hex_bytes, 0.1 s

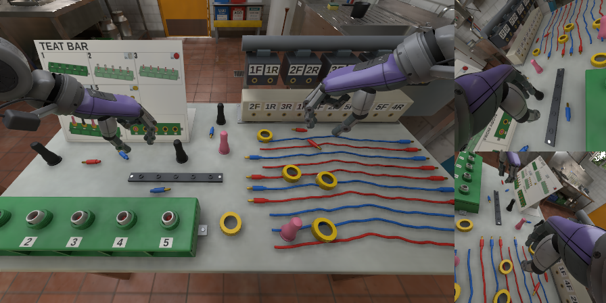R 197 238 270, 0 100 0, -81 0 59, 32, tips 15 24 124, 24 71 125, 7 71 125, -10 40 66. L -204 296 276, 0 100 -1, -78 -1 -62, 34, tips 15 -21 125, 24 -71 125, 6 -70 125, -10 -41 66. Base. Head 0 50. Camera 1245, 0 76 64, 100 0 0

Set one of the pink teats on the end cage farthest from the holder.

800800800800800800AAB8008008008008008008008008008008008008256C18057ED7F08CFAEF8018118038007F080380D7EE80380080781D800800800800800
